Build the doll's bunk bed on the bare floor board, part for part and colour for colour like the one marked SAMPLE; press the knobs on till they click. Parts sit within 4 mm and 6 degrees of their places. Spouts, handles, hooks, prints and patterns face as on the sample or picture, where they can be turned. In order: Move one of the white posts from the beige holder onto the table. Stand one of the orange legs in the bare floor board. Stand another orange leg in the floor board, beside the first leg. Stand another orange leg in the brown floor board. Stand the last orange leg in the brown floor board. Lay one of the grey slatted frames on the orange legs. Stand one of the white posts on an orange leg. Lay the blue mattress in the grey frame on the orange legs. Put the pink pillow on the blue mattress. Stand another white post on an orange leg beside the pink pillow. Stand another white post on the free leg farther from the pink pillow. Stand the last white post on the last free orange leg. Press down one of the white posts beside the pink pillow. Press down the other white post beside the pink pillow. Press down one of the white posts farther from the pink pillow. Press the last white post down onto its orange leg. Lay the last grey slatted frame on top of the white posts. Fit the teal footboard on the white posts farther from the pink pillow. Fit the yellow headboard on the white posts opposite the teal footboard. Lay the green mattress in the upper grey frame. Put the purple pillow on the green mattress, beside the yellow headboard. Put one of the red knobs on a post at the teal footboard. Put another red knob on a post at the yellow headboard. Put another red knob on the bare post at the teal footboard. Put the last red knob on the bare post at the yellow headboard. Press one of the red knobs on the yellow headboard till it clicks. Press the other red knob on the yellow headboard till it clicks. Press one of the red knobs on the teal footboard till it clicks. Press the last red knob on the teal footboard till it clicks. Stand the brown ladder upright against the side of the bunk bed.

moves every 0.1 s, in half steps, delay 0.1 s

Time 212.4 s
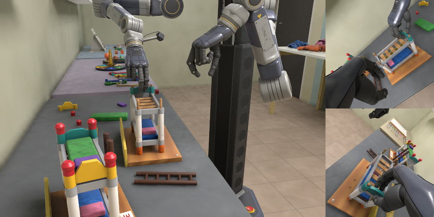C518 R481561492501600496521496402018t514530624i523563625m506563625r490542560l479540555e434490583 L529542457500600500599500511025t515473624i523433626m507433625r490460566l479461559e589557470

R502496501r500500504l500500502
R502480501r500500502e501482498
R499462504r500500502l501500502e501470508
R494442510r500500502e504456517
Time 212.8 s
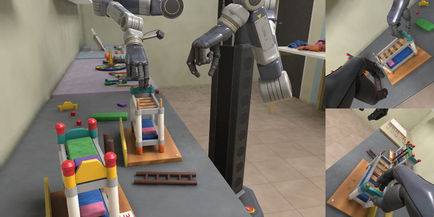C518 R480557492501600496521496402019t515530624i524564625m506564625r490542563l478540557e434487584 L529542457500600500599500511025t515473624i523433626m507433625r490460566l479461559e589557470

R481432518t500498500i500502500m500502500l500500502e505452536
R463450534r500499501l500500502e508468558
R445480548500498500500r500499501e508498579
R430508559e512522590
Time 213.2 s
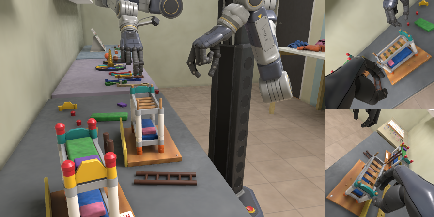C518 R474547497500600496521496402022t515529624i524565625m506565625r490541565l478540559e435480591 L530542457500600500599500511025t515473624i523433626m507433625r490460566l479461559e589557470

R424530564501498498500r500499501l501499501e516538585
R421540567503496500500e520546584
R421540567e525552578
R422538565e529550567
